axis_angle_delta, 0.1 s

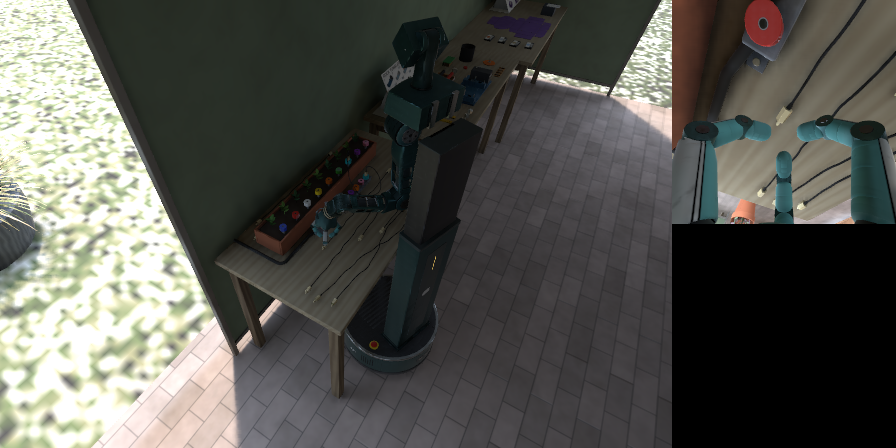R 213 258 875, -2 10 -100, -95 -33 -1, 33, tips 0 -25 137, 22 12 136, -22 12 136. Base. Camera -680 911 2154, 53 -43 -73, -63 -77 -1

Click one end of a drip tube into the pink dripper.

position: 0.1 -0.4 -2.7; rotation: -0.79 0.61 -0.05 0.3; gripper: 3.3; thumb: 0.0 0.0 0.0; index: 0.0 0.0 0.0; middle: 0.0 0.0 0.0
base: 0.0 0.0 0.0
